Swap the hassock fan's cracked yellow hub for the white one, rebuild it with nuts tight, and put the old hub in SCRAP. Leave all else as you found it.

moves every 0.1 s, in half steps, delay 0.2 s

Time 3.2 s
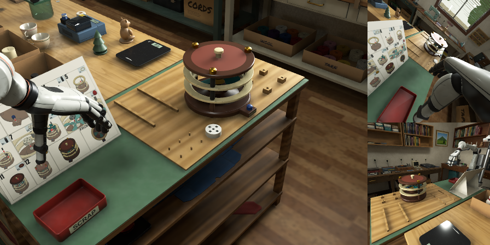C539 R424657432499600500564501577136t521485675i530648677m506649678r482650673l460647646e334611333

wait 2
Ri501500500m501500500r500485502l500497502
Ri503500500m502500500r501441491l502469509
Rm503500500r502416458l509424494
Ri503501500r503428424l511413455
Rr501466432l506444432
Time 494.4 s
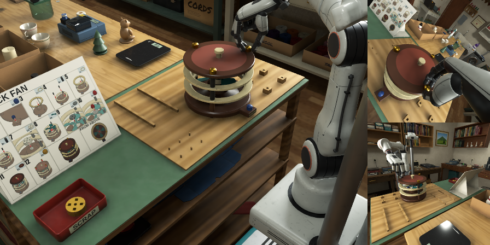C539 R555667569500600500407500537017t521547676i534585678m509587677r486561580l469560572e599610459

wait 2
R498500499500514500500t500506498i499497499m500499500
R498500499499530502500
R501498498502536501500t501507498
R500498500502538501500t502509498m500498499
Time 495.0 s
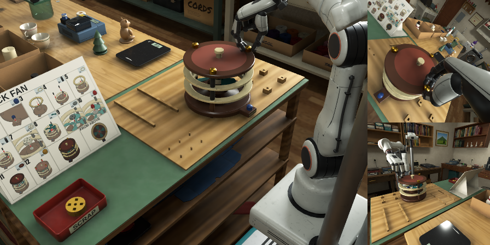C539 R554667569500600499411500546018t520547676i533585678m509587678r486561580l469560572e599610456

R500498500502536501500i499496499m500497499
R500498500502536501500t502510498
R500498500502536499500
R500498500502536499500
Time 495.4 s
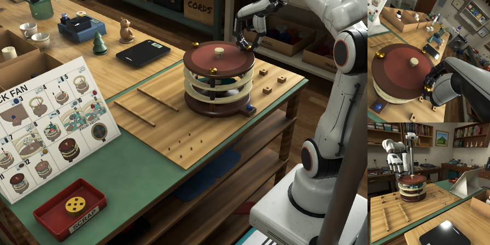C539 R554667569499600499428500570017t521548676i533585678m509587678r486561580l469560572e600610448

R500500500502536501500
R500500500500532500500t501507498i500497499
R500498500500520500500t500502500i500499500m500499500
Rt500499500i500501500m500501500
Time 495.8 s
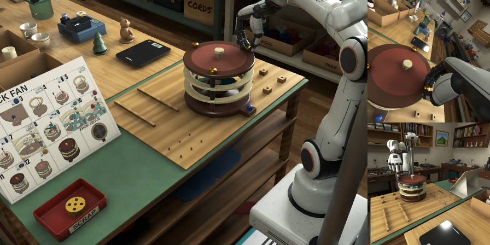C539 R554667569499600500449500586017t521548676i533586678m509587678r486561580l469560572e602611443

Rt500499500
Rt500498500i500502500m500502500
Rt500498500i500503500m500503500
Rt500494500i500507500m500506500r500499502l500499502
Rm500504500r500500505
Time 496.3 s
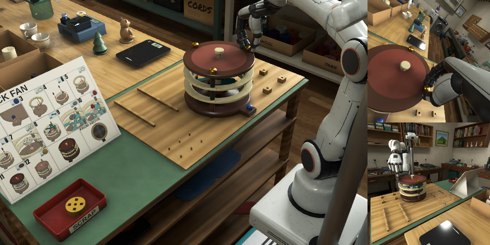C539 R554667569499600500452500588023t521545677i533588678m509590678r486561580l469560572e603611443

Rt501496500i500504500r500498505l501497507
Rr500497509l501498504
Rr500497508l501498507
Rt500499500r500499507l501499506
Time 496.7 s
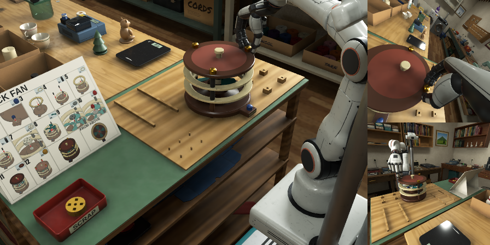C539 R554667569499600500452500588032t521540677i533594678m509594678r486559586l469557578e603611443

R503500503r500500503l501499506
R514502525r500500502l500500503
R519504541l500500501
R498502522500500500500r500500501
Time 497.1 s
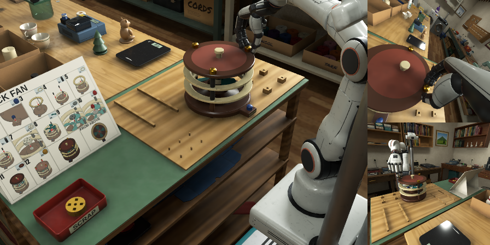C539 R556667571500600500452500588033t521539677i533594678m509594678r486557593l470555584e602611444

R470500489
R454498472
R453498468t505503500
R481498459t506507500
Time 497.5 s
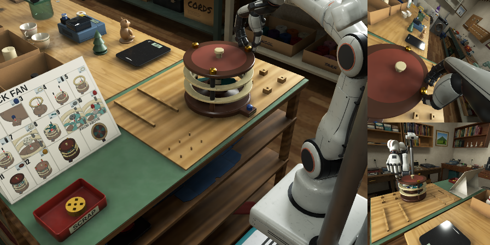C539 R552668571500600500452500588039t517534677i533594678m509594678r486557594l469556584e602610446

R516500453
R538498476t500501500
R543498508
R549502525m499493498
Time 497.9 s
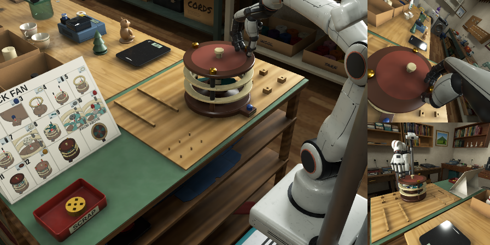C539 R552668564499600501452499588035t523540677i533594678m510600680r486557594l469556584e604612439

R546502528t499499500m499491497
R518500539i499495499
R487500544i499492498m500499500
R464500523i500497499m500501501
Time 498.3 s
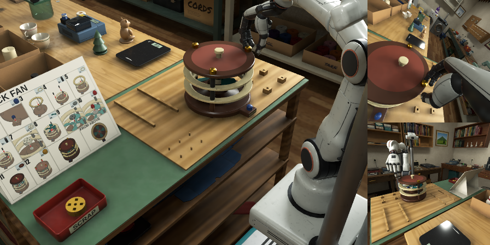C539 R560668571499600500452499588033t521539677i534596679m509592677r486557594l469556584e602611443

R457500492m500502501
R453498474i500501500
R457498469t505504500
R483498460t506507499
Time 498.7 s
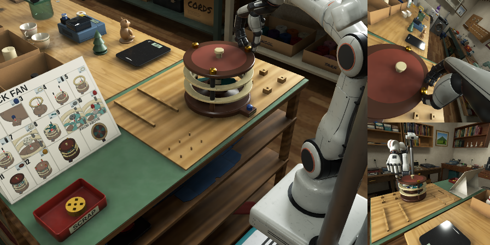C539 R552668571500600500452500588038t517534677i534593678m509594678r486557594l469556584e602610446

R517500455t502504499
R538498476t500501500
R546498507t499499500
R549502525m500493497
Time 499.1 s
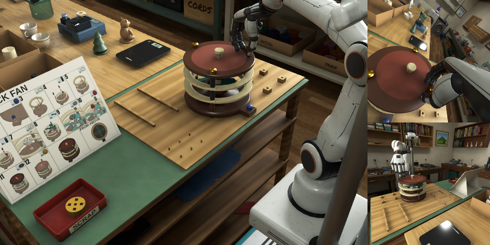C539 R552668564499600501452499588035t522540677i534593678m509600680r486557594l469556584e604612439

R546502528m500490497
R520502539
R489500547i498492499m500499500
R464500523m500502501
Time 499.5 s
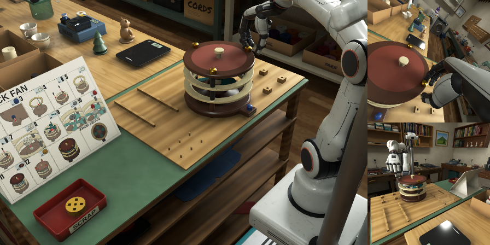C539 R560668571499600500452499588033t522539677i534596678m509592677r486557594l469556584e602611443

R457500492i500499500
R453498474i500501500
R457498469t505504500
R483498460t505507499
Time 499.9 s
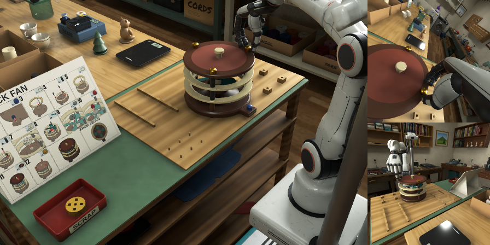C539 R552668571500600500452500588038t517534677i533592678m509593678r486557594l469556584e602610446

R517500455
R538498478t500501500
R546498507t499499500
R551502525m499494498
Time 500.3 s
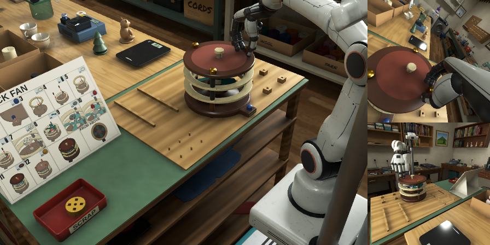C539 R552668564499600501452499588035t522540676i533593678m510599680r486557594l469556584e604612439

R544500527m499491497
R520502539
R489500547i499492499m500499500
R464500523m500501501
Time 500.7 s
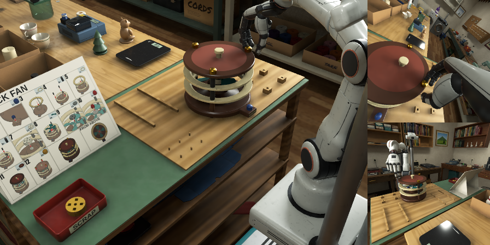C539 R560668571499600500452499588034t521539676i534596678m509592677r486557594l469556584e602611443

R457500492i500499500
R453498474i500501500m500501500
R456498471t505504500
R484498460t506507499
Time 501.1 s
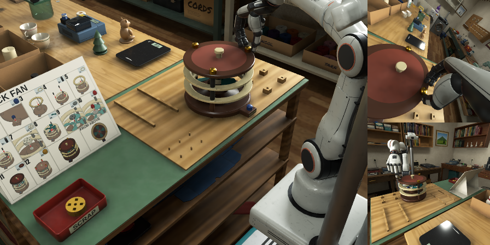C539 R552668571500600500452500588038t517534677i533592678m509593678r486557594l469556584e602610446

R518500453
R538498476t500501500
R545498509t499499500
R549502525m499493498
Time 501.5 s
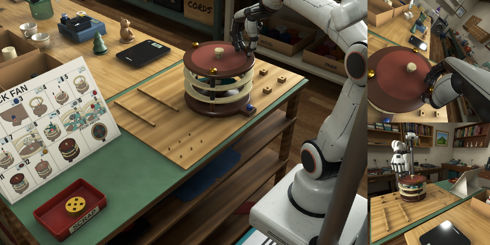C539 R552668564499600501452499588035t523540676i534593678m510600680r486557594l469556584e604612439

R546500528m499490497
R520500539
R489500547i498492498m500499500
R464502523i500497499m500502501
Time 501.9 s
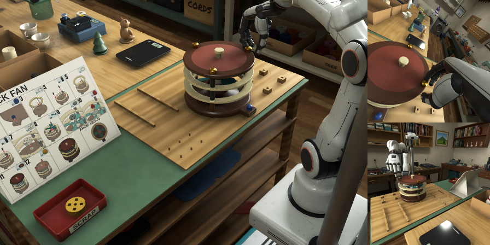C539 R560668571499600500452499588033t522539676i534596678m509592677r486557594l469556584e602611443

R457500492
R455498475i500501500
R456498471t505504500i500501501
R483498460t505507500
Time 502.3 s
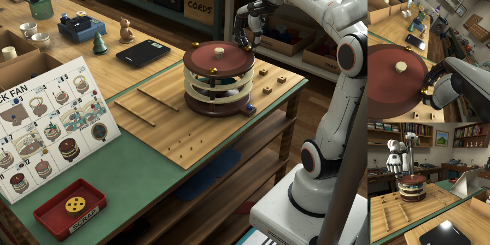C539 R552668571500600500452500588038t518534677i534593677m509593678r486557594l469556584e602610446

R516498453t502504500
R538498476t500501500
R545500509t499499500
R551502525m499493498
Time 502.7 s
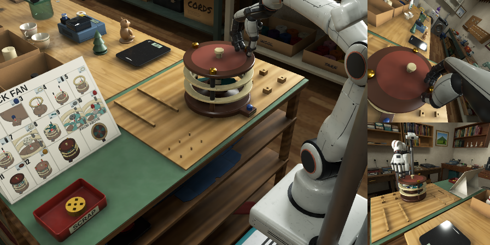C539 R552668564499600501452499588035t522540677i534594678m510600680r486557594l469556584e604612439

R544500527m499491498
R520500539m500494498
R489500547i498492498m500499500
R466500523i499497499m500501500
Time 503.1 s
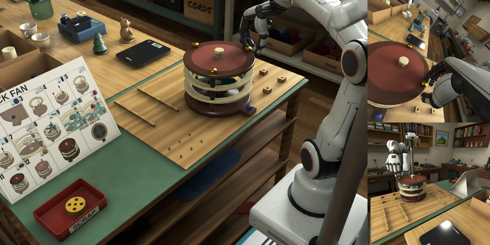C539 R560668571499600500452499588033t521539677i534596679m509592678r486557594l469556584e602611443

R457500492m500502501
R453498474i500501500
R453498474t505504499
R471498485t506507499
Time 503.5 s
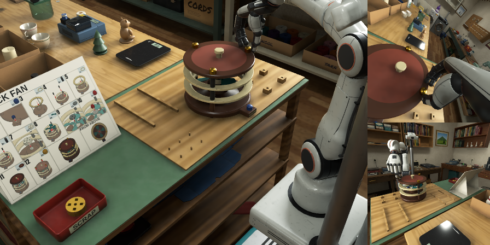C539 R552668571500600500452500588038t517533677i533593678m509593678r486557594l469556584e602610446

R490500493t502504499
Rt500501500
Rt499500500
R503498497t499499500
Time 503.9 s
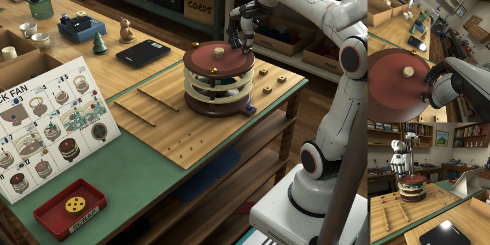C539 R547668569500600500452500588032t522540676i533593678m509593678r486557594l469556584e603611445

R515498477
R529500458
R538498476
R543498508
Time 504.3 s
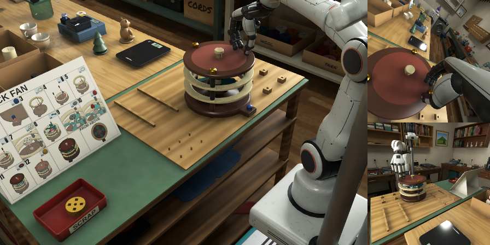C539 R551668565500600500452500588034t522539676i533593678m509595679r486557594l469556584e604611440

R549502525m499492497
R546500528m499490496
R520502539
R487502546i499492499m501500500
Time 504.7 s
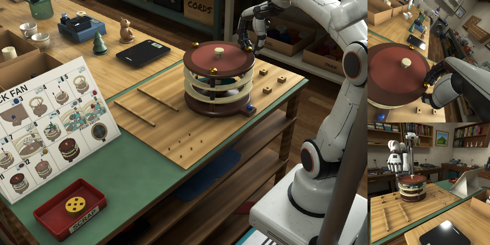C539 R559668568499600500451499587036t522539676i535600679m509593677r486557594l469556584e602611441

R464500523m500502501
R457498492i500499500
R453496476i500501500m500501501
R456498471
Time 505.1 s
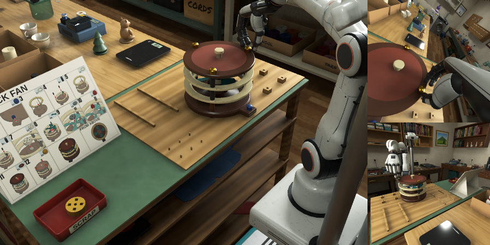C539 R554668573500600499452501588036t517536677i534593678m509593677r486557594l469556584e601610447

R482498461t505507500
R517500455
R538498476t500501500
R545498509
